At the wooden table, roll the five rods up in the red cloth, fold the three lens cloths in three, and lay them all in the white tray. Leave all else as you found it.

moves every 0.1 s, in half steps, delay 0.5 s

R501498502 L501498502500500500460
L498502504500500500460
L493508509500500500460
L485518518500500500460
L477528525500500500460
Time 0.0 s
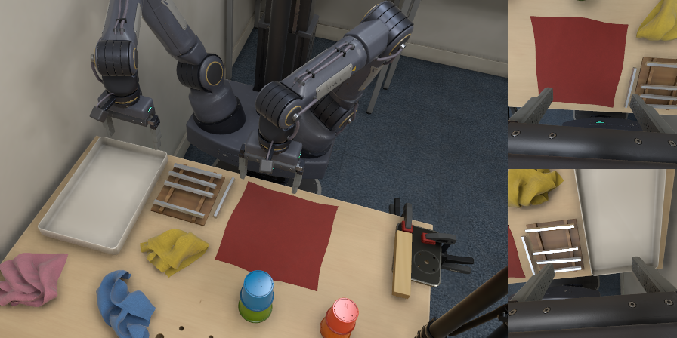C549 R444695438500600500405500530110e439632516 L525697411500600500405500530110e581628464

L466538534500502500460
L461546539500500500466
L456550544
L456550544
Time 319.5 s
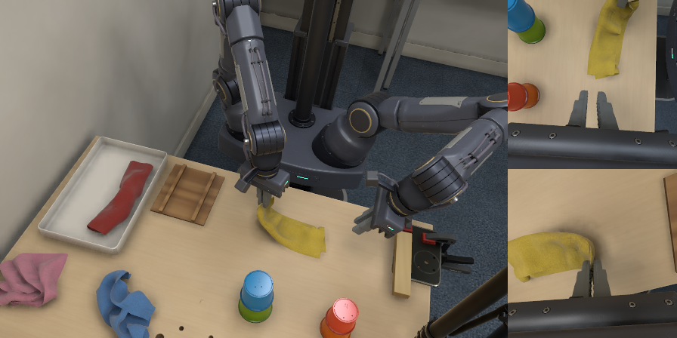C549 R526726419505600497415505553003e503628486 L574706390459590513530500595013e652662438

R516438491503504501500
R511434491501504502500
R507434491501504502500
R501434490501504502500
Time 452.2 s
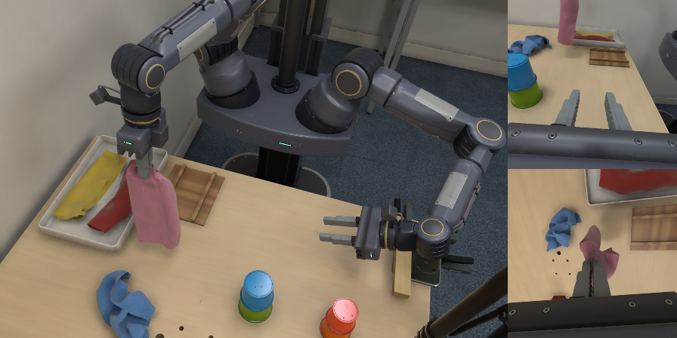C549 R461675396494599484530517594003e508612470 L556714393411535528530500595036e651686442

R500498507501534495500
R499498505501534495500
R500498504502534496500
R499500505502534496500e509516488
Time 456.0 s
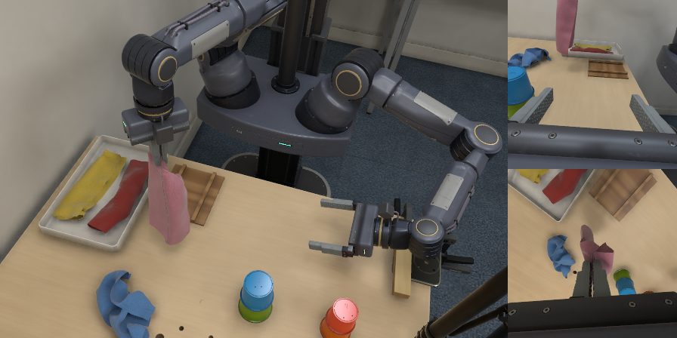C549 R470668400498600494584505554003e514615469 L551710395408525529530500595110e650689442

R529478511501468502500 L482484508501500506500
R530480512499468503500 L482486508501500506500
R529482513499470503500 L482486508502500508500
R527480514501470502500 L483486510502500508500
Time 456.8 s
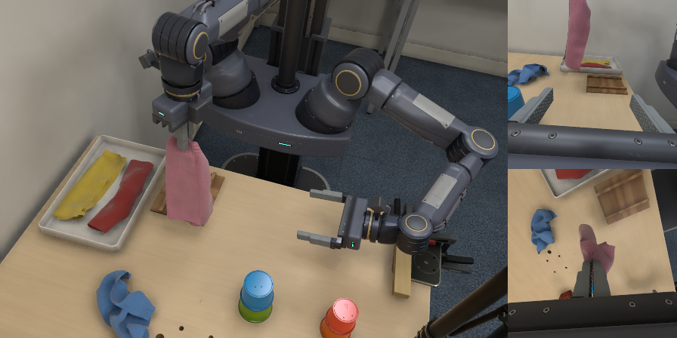C549 R482660403497600493552507585003e517610478 L544704397406515530530500595110e649693441

R527486514501470502500e508496514 L483486507501500506500
R524486514501468502500 L483486507502500508500
R523486512501468502500 L486488508502500508500
R518488510500470500500 L488492507503500505500
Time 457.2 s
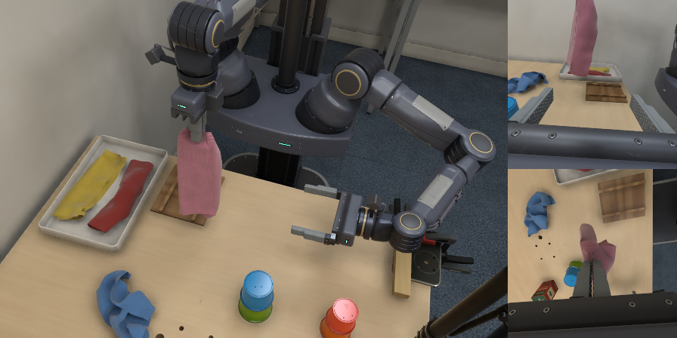C549 R488656406498600493531507595003e517608483 L541701399405510530530500595110e648695440

R516490511501470502500 L490492506503500505500
R513492511501474502500 L490492506501500506500
R511494507501480502500 L493494504
R507494505500486500500 L495494503499500503500
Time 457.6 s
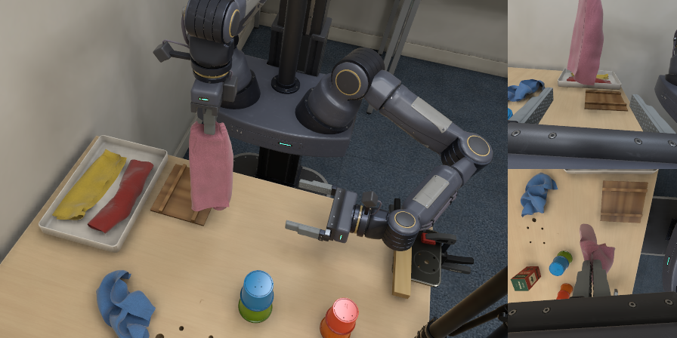C549 R494653408498600494509507599003e518607486 L538699400405505530530501595110e647697439

R505496504500490500500 L495496503501500502500
hold
R499498503500498500500 L499498503
hold
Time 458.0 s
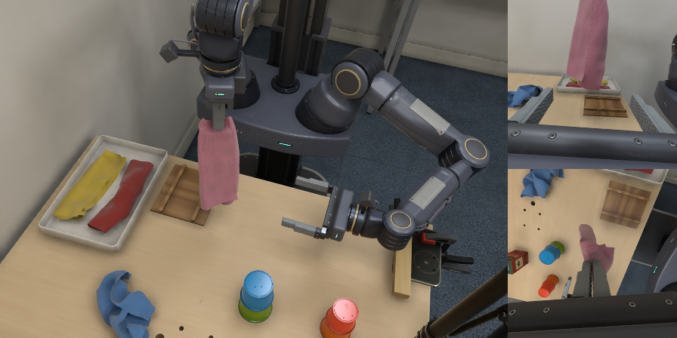C549 R497652409498600494491506599003e517605488 L536698401405501530530501595110e646699439

hold
hold
R498498504498496501500 L499498503500500500494
R498498504498490501500
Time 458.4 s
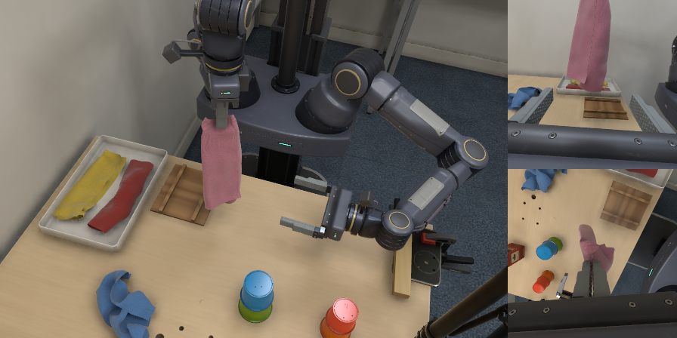C549 R498651410498600494486506599003e517605489 L535697401405500530530500595110e646700439

R499498503500482500500
R499500503500474500500
R499500503500470500500 L498500501500500500494
R498498504499466498500e491496501
R499498503499464498500 L498498504500500500494
R499500503500464500500
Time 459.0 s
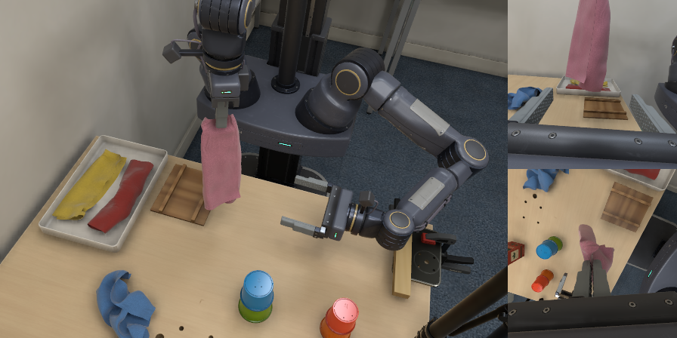C549 R498651410498600493481506598003e516604489 L536697401405500530530500595106e646699439

R499500503500464500500 L499498503500500500494
R497498502500466500500
R498498504500464500500 L498498501498500501494
R499498503500464500500
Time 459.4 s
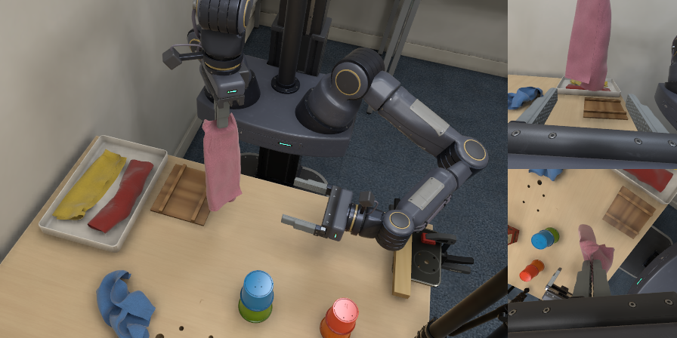C549 R498651410500600493457506590003e514603490 L535697401405500530530500595092e646700439

R499498503500464500500 L499498503500500500494
R499498503500464500500 L498500504
R498500504500464500500 L496500505500498500494
R498500504498464501500 L494500506
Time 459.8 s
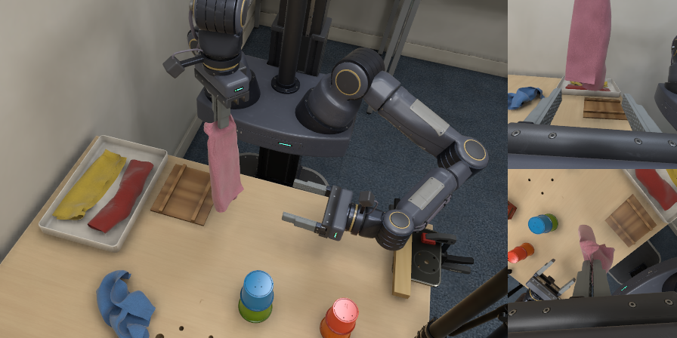C549 R498651410501600493438506578003e511602490 L535697401405499530530500595080e646700439

R499498503498466501500 L494502506499500498494
R499498503500464500500 L490502506
R499498503500464500500e491500493 L488502507500500500494
R498498504500464500500 L488502507
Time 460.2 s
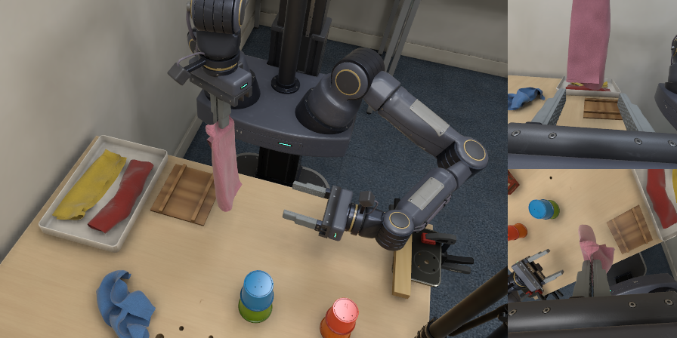C549 R498651410503600494417506556003e507601490 L535697401405499530530500595068e646700439

R499498503500464500500 L489502509
R499498503500464500500 L488502507
R498500504500464500500 L488504507
R498500504500466500500 L488502507
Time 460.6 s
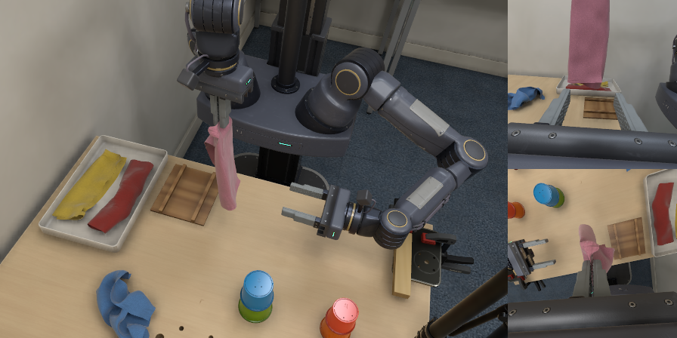C549 R498651410504600495406506533003e505600490 L533698402404500530530500596056e645700439

R499498503500466500500 L489502509e495510499
R499498503500464500500 L488502507
R498498504500464500500 L490502506
R499500503499466498500 L488502507
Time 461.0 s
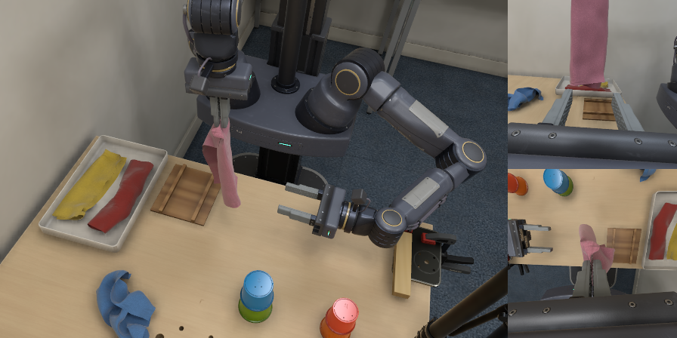C549 R498651410505600496401505511003e502600490 L532699403404499530530500596056e645701439

R498498501499470498500e497502495 L491502508
R497498502500474500500 L492500507
R499498503498482501500 L496500505
R499500503498490501500 L495500503
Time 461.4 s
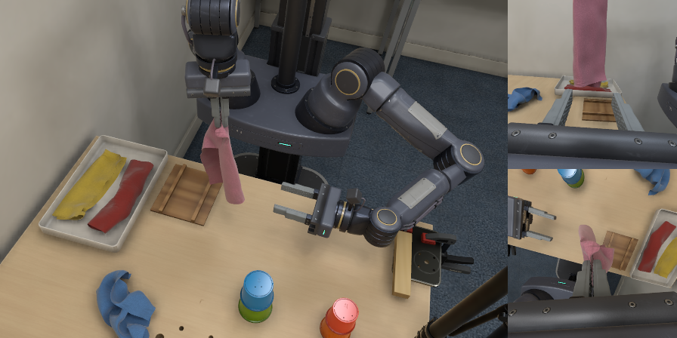C549 R498651410506600498402505482003e500599489 L529700404404499530530500596056e644703438

R499498503500494500500
hold
hold
hold
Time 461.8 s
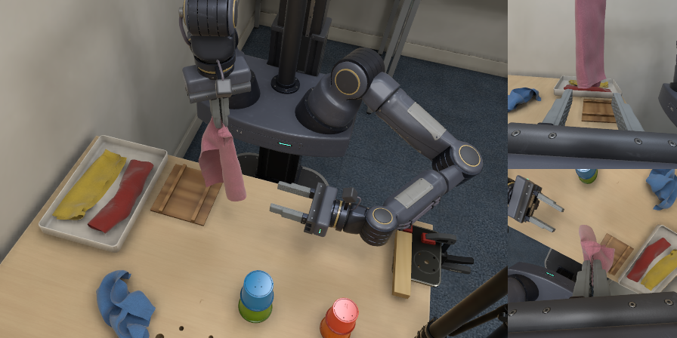C549 R498651410507600499407506464003e499599489 L528700405404499530530500596056e643703438

hold
R498500504
hold
L498498504
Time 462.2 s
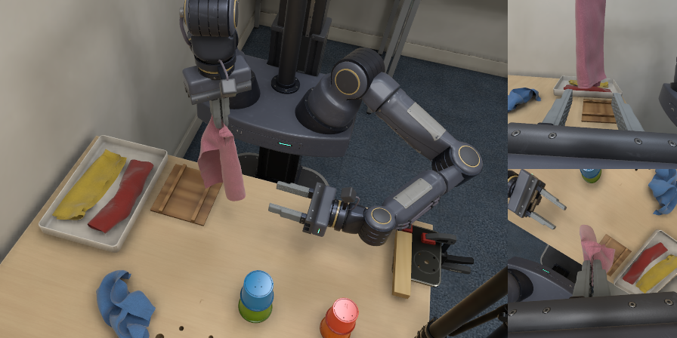C549 R498651410506600499408506462003e499599488 L527700405404499530530500596056e643703438

R499498503 L492498502
L483498503
L473498505
L465498507
L460498507
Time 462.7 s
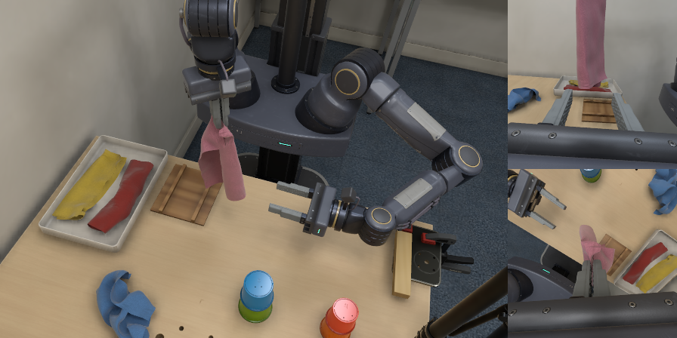C549 R498651410507600499408506462003e499599489 L527700405404499530530500596056e643703438

L460498507
L459498510
L459498513
L459498513
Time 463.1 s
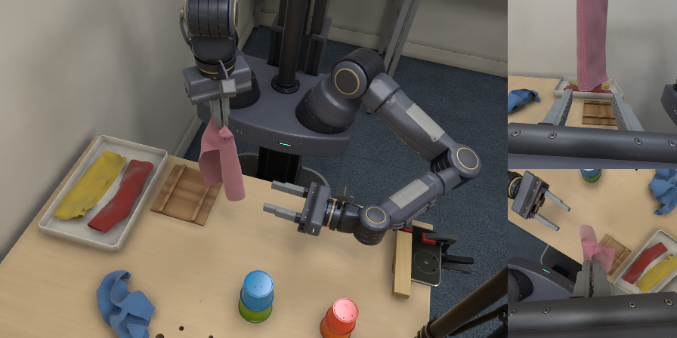C549 R498651410506600499408506462003e499599489 L521700405404499530530500596056e641703435

L461498513
L466498513
L474498511
L481498507
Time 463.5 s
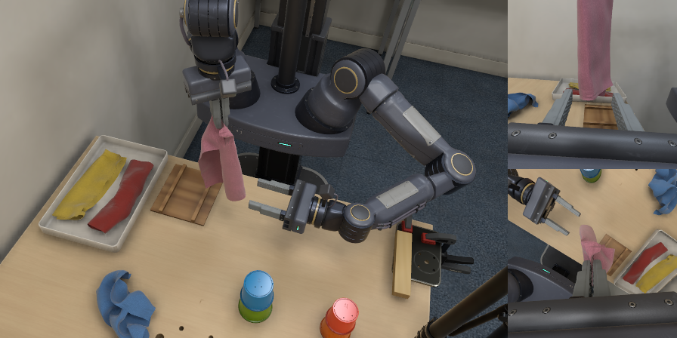C549 R498651410506600499408506462003e499599489 L513700407404499530530500596056e636704431

L487498505
hold
hold
hold
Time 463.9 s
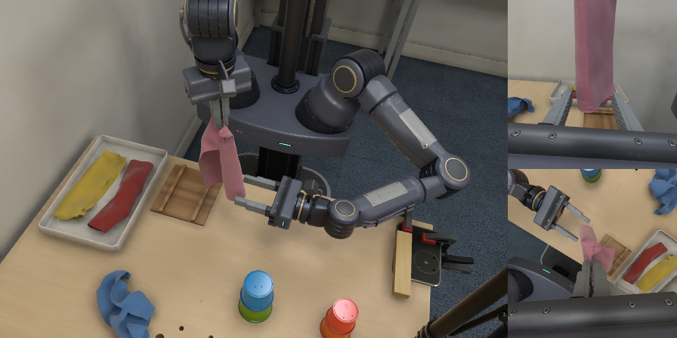C549 R498651410506600499408506462003e499599489 L507700409404499530530500596056e632704427

L498500504500500500494
L495500503
L495498503
L495498503
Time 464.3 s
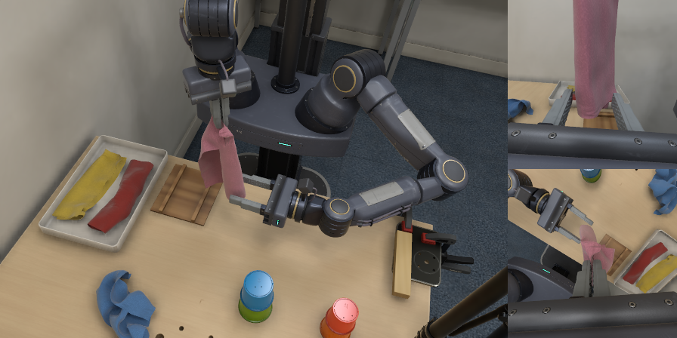C549 R498651410507600499408506462003e499599489 L506700409404499530530500596056e631704427

hold
L498500504500500500494
hold
L499498503499500498494
hold
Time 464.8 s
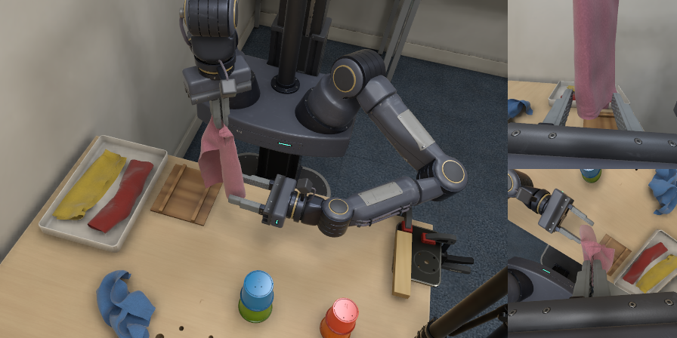C549 R498651410507600499408506462003e499599489 L505700409404499530530500596050e631704426

L499498503500500500494
hold
L498500501500500500494
hold
